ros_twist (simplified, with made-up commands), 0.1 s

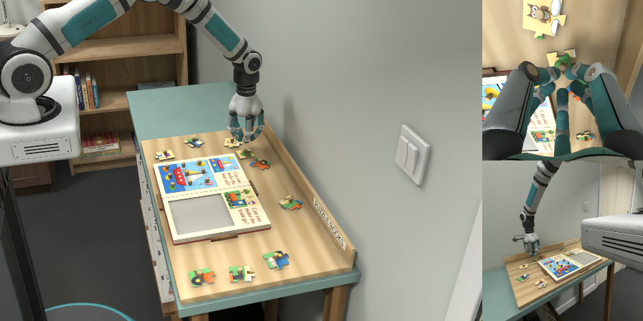R 649 203 88, 0 0 -100, 50 -87 0, 21, tips 0 -18 147, 18 -6 147, 11 15 147, -11 15 147, -18 -6 147. Base. Camera 228 -1215 911, 24 82 -53, 96 -27 1

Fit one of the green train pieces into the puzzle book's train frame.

twist: {linear: {x: 0.000, y: -0.004, z: -0.070}, angular: {x: 0.00, y: 0.00, z: 0.00}}
gripper: {position: 0.021}
thumb: {thumb_x: 0.000, thumb_y: 0.000, thumb_z: 0.000}
index: {index_x: 0.000, index_y: 0.000, index_z: 0.000}
middle: {middle_x: 0.000, middle_y: 0.000, middle_z: 0.000}
ring: {ring_x: 0.000, ring_y: 0.000, ring_z: 0.000}
little: {little_x: 0.000, little_y: 0.000, little_z: 0.000}
cmd_vel: {linear: {x: 0.000, y: 0.000}, angular: {z: 0.00}}
